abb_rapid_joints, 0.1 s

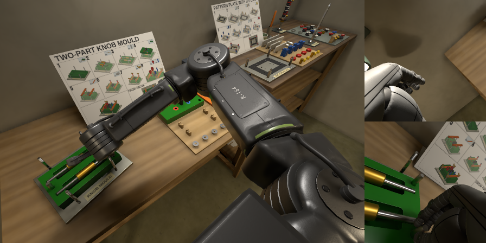R joints 95 27 -112 112 46 -79 110, 515 -65 65, 5 0 -100, 97 -23 5, 5, tips 10 30 104, 20 46 105, 5 49 105, -9 36 47, -18 35 42. L joints -7 118 25 110 103 -64 33, 476 343 345, 0 0 -100, -100 0 0, 81, tips 13 10 103, 18 -89 104, 3 -90 105, -11 -90 102, -24 -88 86. Torso joints 667. Base. Head -38 46. Camera 116 -49 539, 55 -43 -72, -62 -78 0
T_ROB_R: MoveAbsJ [94.5,27.0,-112.0,112.3,46.0,-79.4,109.9], vmax, fine, tool0;
T_ROB_R: g_MoveTo 5.1;
T_ROB_R: Set_thumb [10.5,29.6,104.1];
T_ROB_R: Set_index [19.8,45.5,105.2];
T_ROB_R: Set_middle [5.2,49.0,105.4];
T_ROB_R: Set_ring [-8.9,36.3,47.1];
T_ROB_R: Set_little [-18.3,34.9,42.5];
T_ROB_L: MoveAbsJ [-6.5,118.1,25.4,109.8,103.1,-63.7,33.1], vmax, fine, tool0;
T_ROB_L: g_MoveTo 80.6;
T_ROB_L: Set_thumb [12.6,10.3,103.3];
T_ROB_L: Set_index [17.7,-89.0,104.3];
T_ROB_L: Set_middle [3.4,-89.5,105.2];
T_ROB_L: Set_ring [-10.6,-90.1,102.1];
T_ROB_L: Set_little [-23.7,-87.9,85.7];
Set_torso [666.9];
Set_base [0.0,0.0,0.0];
Set_head [-38.3,45.7];

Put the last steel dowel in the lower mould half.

T_ROB_R: MoveAbsJ [96.5,26.6,-113.9,112.5,47.3,-77.7,110.7], vmax, fine, tool0;
T_ROB_R: g_MoveTo 7.7;
T_ROB_R: Set_thumb [10.5,27.6,104.1];
T_ROB_R: Set_index [19.8,47.5,105.2];
T_ROB_R: Set_middle [5.2,49.4,104.8];
T_ROB_R: Set_ring [-9.1,36.5,47.0];
T_ROB_R: Set_little [-18.0,34.9,42.4];
T_ROB_L: MoveAbsJ [-6.4,118.0,25.4,109.8,103.1,-63.8,33.1], vmax, fine, tool0;
